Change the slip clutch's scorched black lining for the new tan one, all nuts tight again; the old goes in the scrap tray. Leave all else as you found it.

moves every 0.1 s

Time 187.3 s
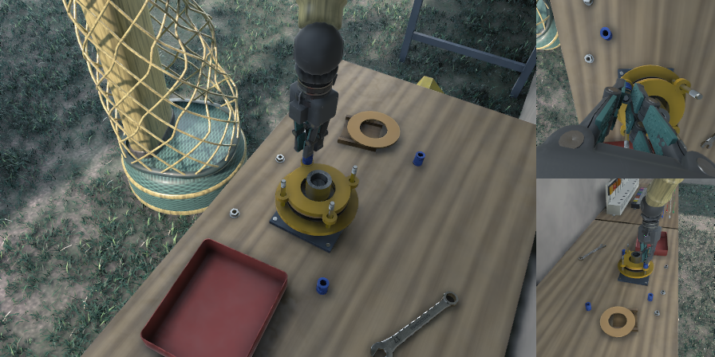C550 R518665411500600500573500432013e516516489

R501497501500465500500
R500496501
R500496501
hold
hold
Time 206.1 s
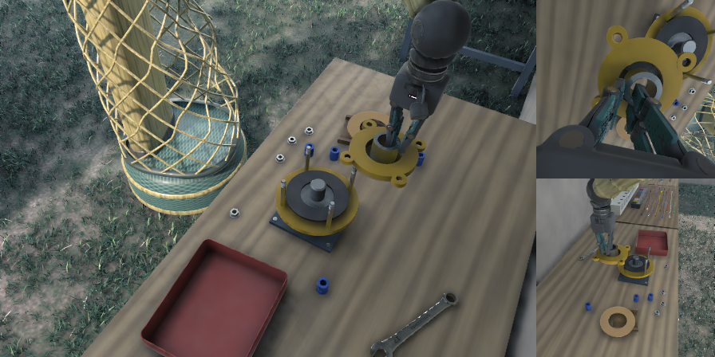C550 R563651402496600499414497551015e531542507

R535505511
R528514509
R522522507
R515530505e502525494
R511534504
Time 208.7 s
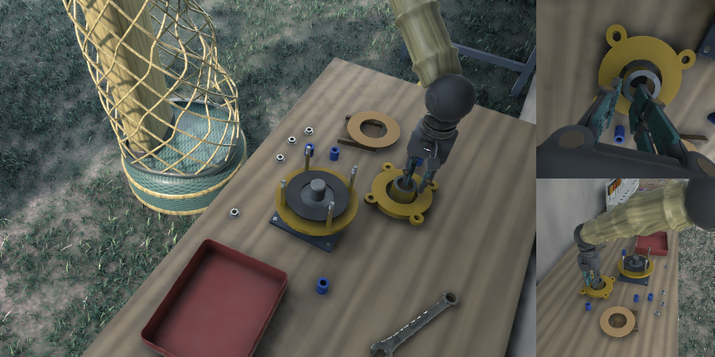C550 R580687406500600500414500551023e532571500

R496467499499500501515
R488461494498500503500e501474508
R478463490497500504500e500473507
R471465486496500505500
R466467483496500505500
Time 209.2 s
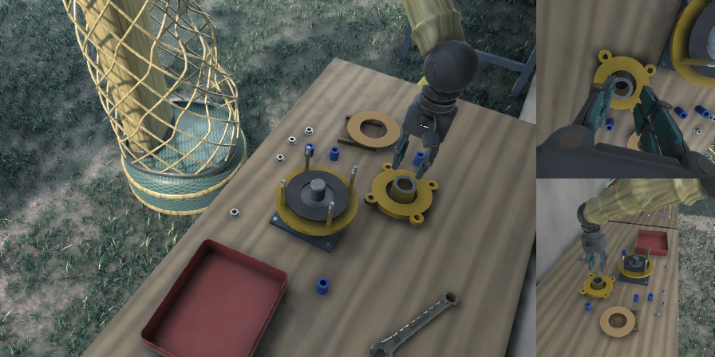C550 R569668401494600495414498551038e533558504

R463470482496500505500
R462472480496500505500
R459479479497499505500
R456486478497499505500
R456493478496500505500
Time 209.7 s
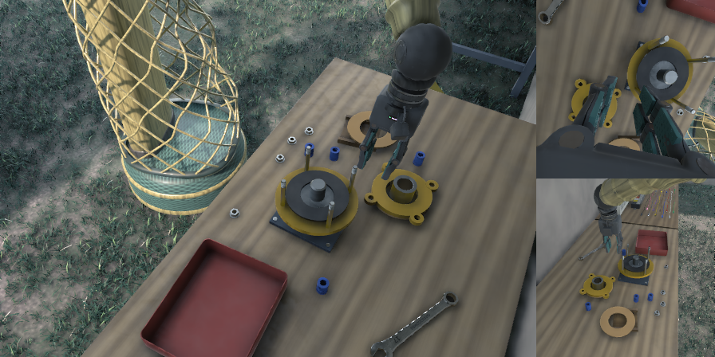C550 R547657390487598489414494551038e532550504

R458498479496500505500e498500491
R464504483497500504500e498503489
R473510487498500503500e499508493
R484519492498500502500e501516495
R492526497498500502500e501517495
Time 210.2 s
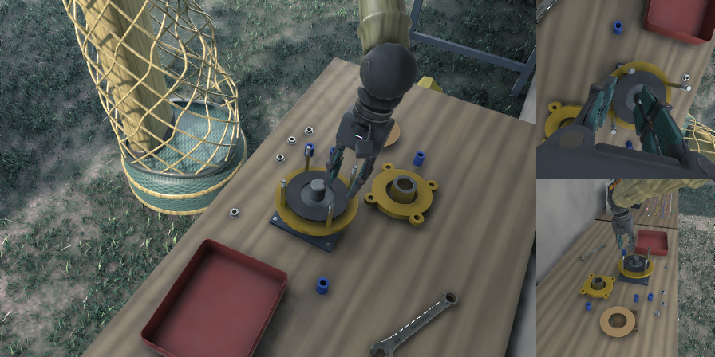C550 R533663383481597484415492551038e531553500

R498523500e501515497
R500515501
R500505501
hold
hold
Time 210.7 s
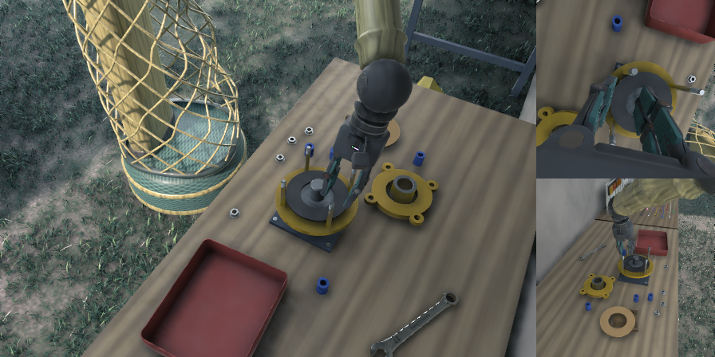C550 R532669383480597484415491551038e531558499

hold
R500500500
R501501501
R501503501
R501504501
R500505501
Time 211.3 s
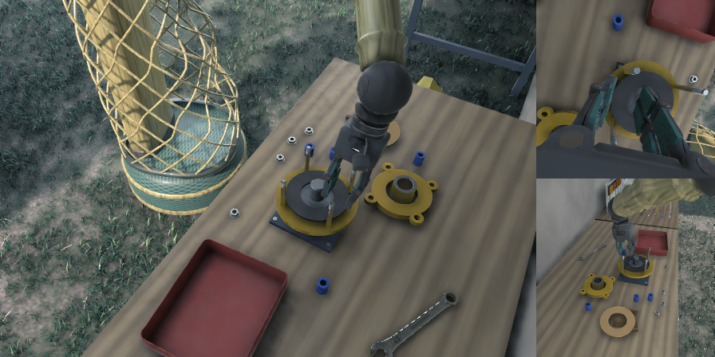C550 R533670383480597484415491551038e531559499

R499505501
R499505501
R500505500
R500505500
R500505501
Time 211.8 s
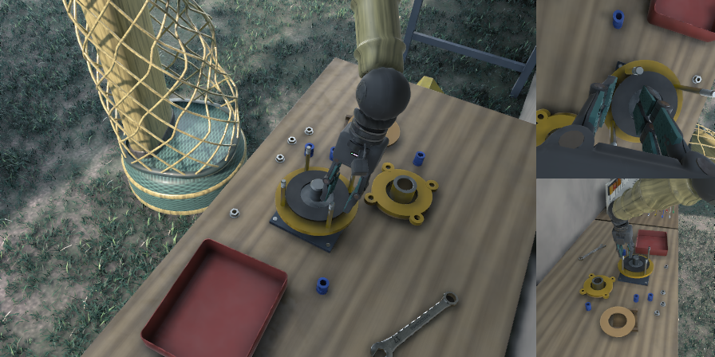C550 R533673383480597484415491551038e531561498

R500505501
R500505501
R500505501
R500505501
R499505500
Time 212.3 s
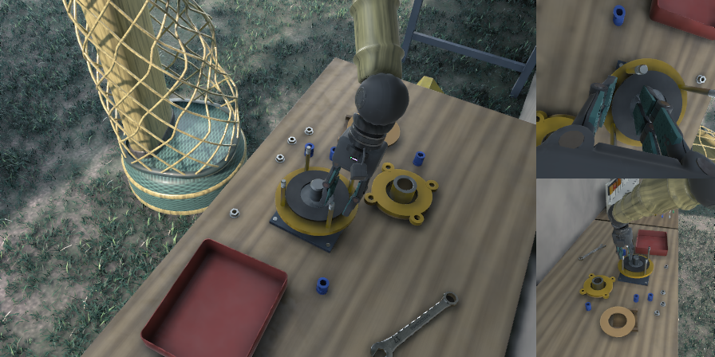C550 R533676383480597484415491551038e531563498

R499505500
R500505501
R500505501
R500505500
R500505500
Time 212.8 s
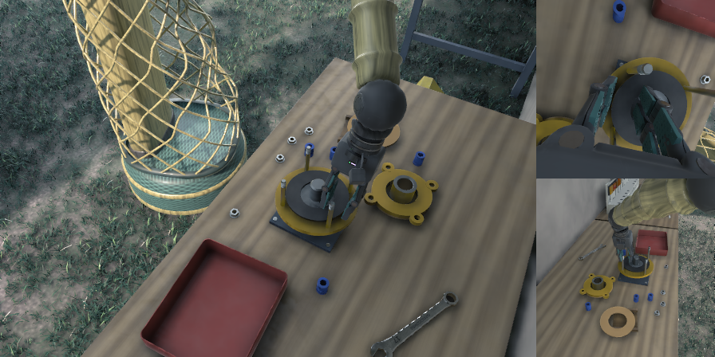C550 R533679383480597484415491551038e531565497

R500505500
R499505501
R499504501
R500499501
hold
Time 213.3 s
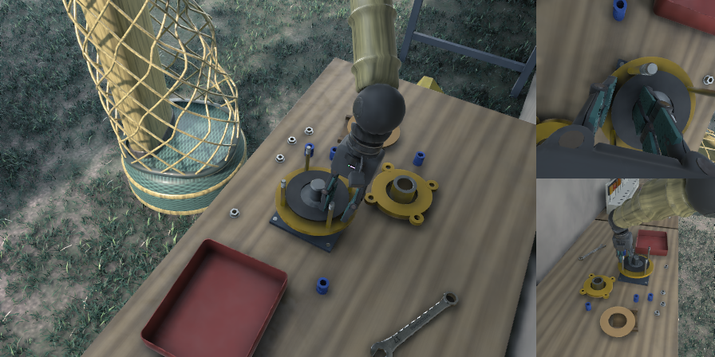C550 R533681383480597484415491551038e531567497

hold
hold
hold
hold
R500500500500500500462
hold
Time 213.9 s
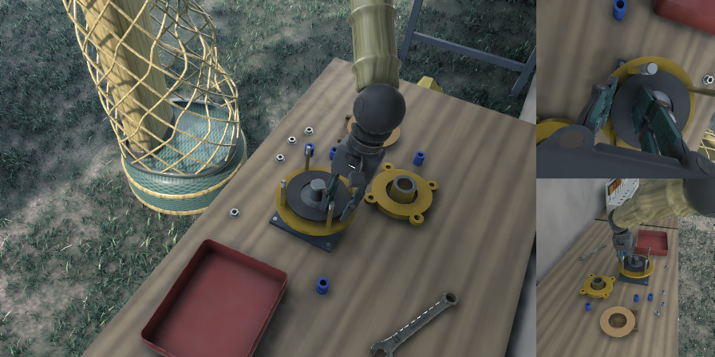C550 R533681383480597484415491551035e531566497

R500500500
hold
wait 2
R500494500
R500487500
R500478501
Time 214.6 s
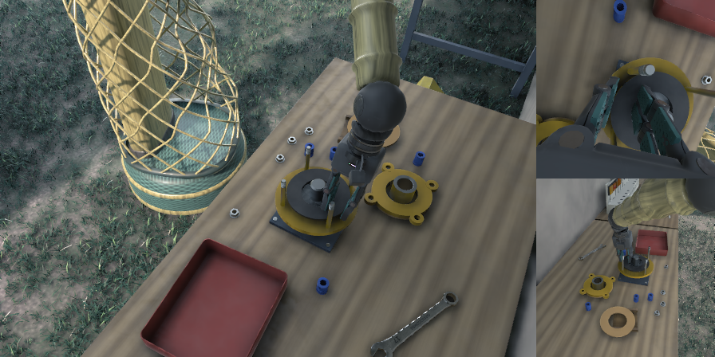C550 R533679383481597484415492551032e531565497

R500472502
R500469501
R500470501
R500469499
R498470498
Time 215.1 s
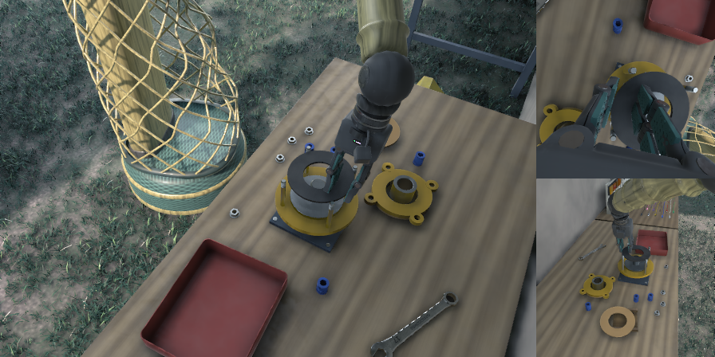C550 R533665383481597483415492551032e532556500

R492474492
R485481485e494486487
R476490475
R470497467
R465501462
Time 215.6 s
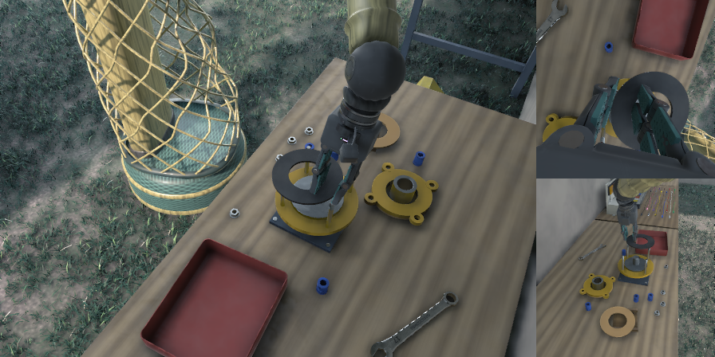C550 R525655375480597484415491551032e528550492

R465500461500500499500
R464499461
R463499462e482502464
R464502462499500500500e480502463
R465505462
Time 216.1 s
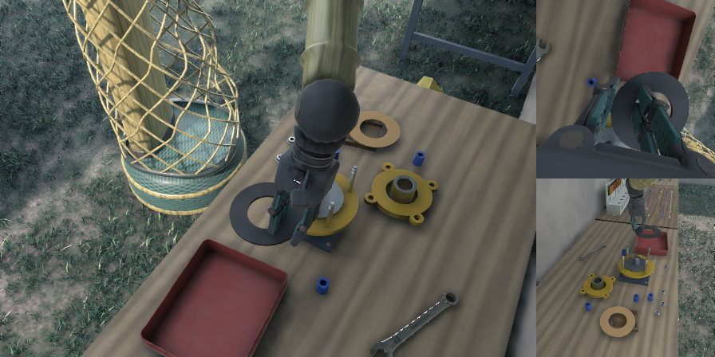C550 R503656352481597484415492551032e518552471

R466512463
R467519465499500499500
R469525466
R470527468
R474528473
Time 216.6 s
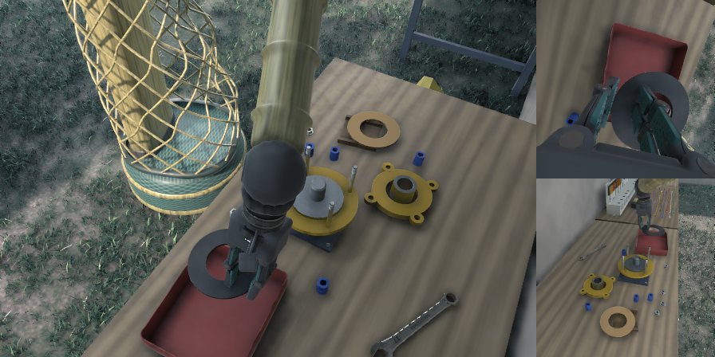C550 R486667333482597484415492552032e506563452

R480526479
R488521488
R495513496e493508492
R500505502
R500498504499500500500
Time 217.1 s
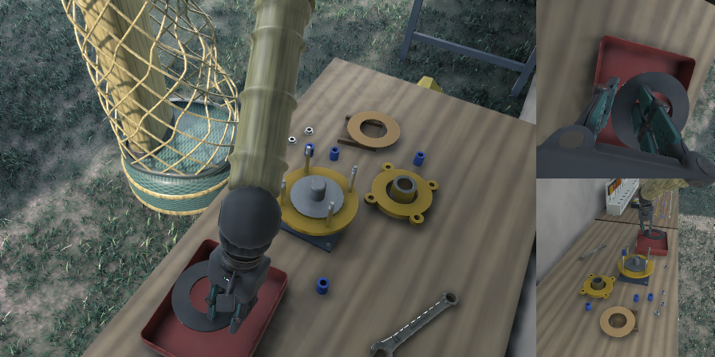C550 R480679325482597483415493551032e500570445

hold
hold
hold
R501497505
R501497505
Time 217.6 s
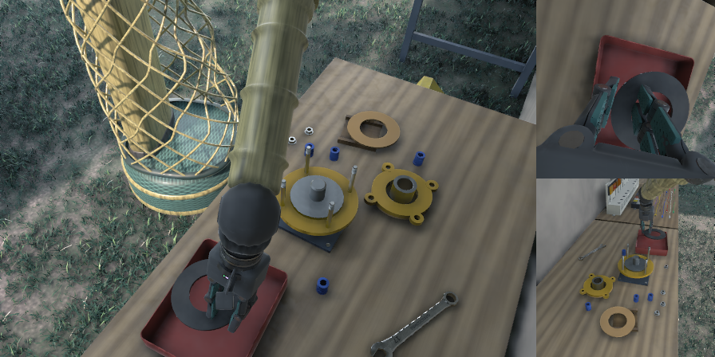C550 R479678326482597483415493552032e502567448

R501498505
R502499505
R502500504
hold
hold
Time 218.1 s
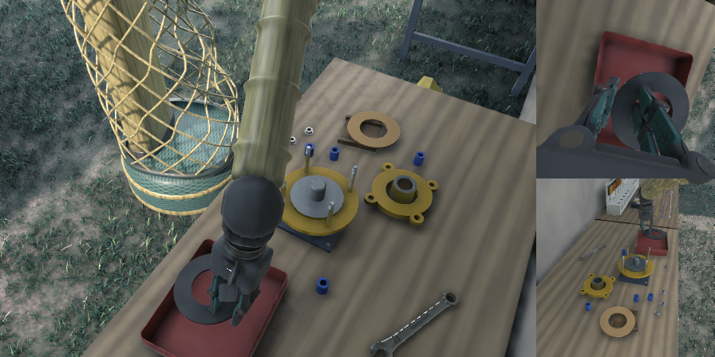C550 R480676328482597482415493552032e503566449

hold
R499508498
R500515497
R500524496
R501530496
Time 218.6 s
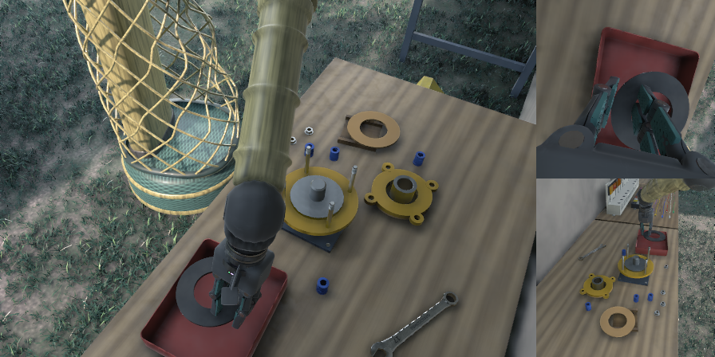C550 R481681328482597483415493552032e500574445

R499531498
R499525501
R500515503
R501506504
R501499505
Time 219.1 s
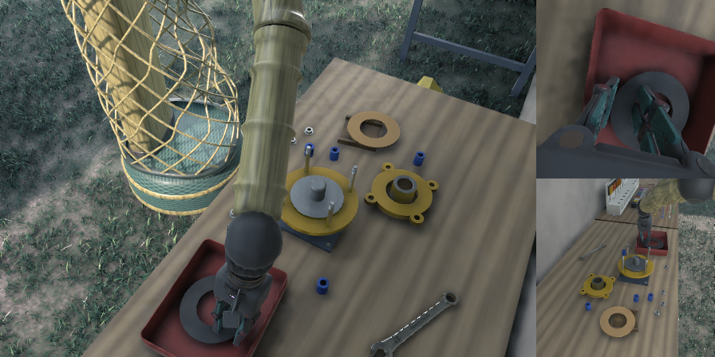C550 R480695326482597483415493551032e499581445

R501496506
hold
hold
hold
hold
